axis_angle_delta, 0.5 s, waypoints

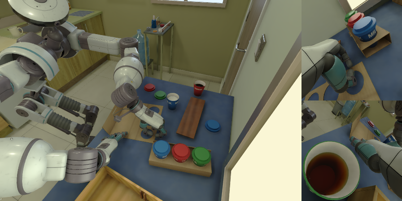R 536 -535 -17, 11 1 -99, 20 98 3, 35, tips 73 128 92, 38 177 120, 6 190 125. L 713 -412 -1, 7 -1 -100, -97 21 -7, 0, tips 24 -44 132, 27 -72 135, 9 -54 83. Camera 725 -859 631, -4 74 -67, 100 3 -3

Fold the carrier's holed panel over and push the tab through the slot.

right position: -0.3 -0.4 -1.4; rotation: -0.91 0.41 -0.02 6.0; gripper: 2.0; thumb: -0.1 0.0 0.0; index: 0.0 -0.1 0.1; middle: 0.2 -2.5 2.1
left position: -0.2 0.0 2.2; rotation: -0.17 -0.98 0.01 10.4; gripper: 0.0; thumb: 0.1 -0.9 -0.4; index: 0.2 1.0 -0.5; middle: 0.0 -0.1 -0.3
